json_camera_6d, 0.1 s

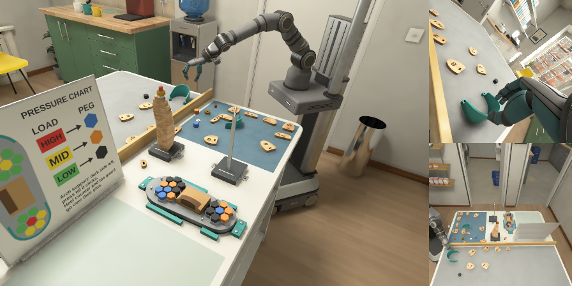R -109 -306 1247, -22 80 57, -98 -17 -14, 26, tips 13 20 105, 18 59 106, 4 59 106. Base. Camera 596, 7 -81 -58
{"arm": {"position": [-0.109, -0.306, 1.247], "rotation": [0.010, 0.581, -0.814, -0.975, -0.173, -0.136], "gripper": 0.026, "thumb": [0.013, 0.020, 0.105], "index": [0.018, 0.059, 0.106], "middle": [0.004, 0.059, 0.106]}, "base": [0.000, 0.000, 0.000]}

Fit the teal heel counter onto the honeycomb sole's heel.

{"arm": {"position": [-0.115, -0.295, 1.256], "rotation": [0.010, 0.581, -0.814, -0.976, -0.173, -0.136], "gripper": 0.027, "thumb": [0.013, 0.020, 0.105], "index": [0.018, 0.059, 0.106], "middle": [0.004, 0.059, 0.106]}, "base": [0.000, 0.000, 0.000]}
